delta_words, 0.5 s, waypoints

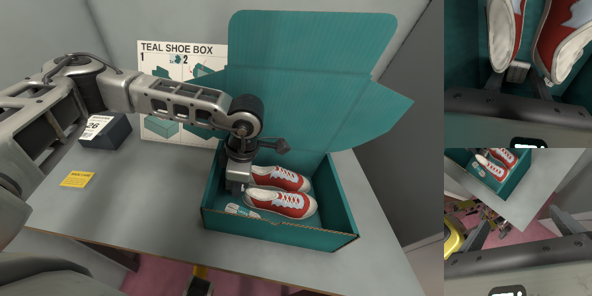R 342 165 52, -33 84 43, 79 0 61, 110. L 40 378 246, 0 100 0, -18 0 -98, 44. Base. Head 17 45. Camera 1218, 0 71 71, 100 0 0

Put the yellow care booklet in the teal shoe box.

R right 0 L up 38 B500500500
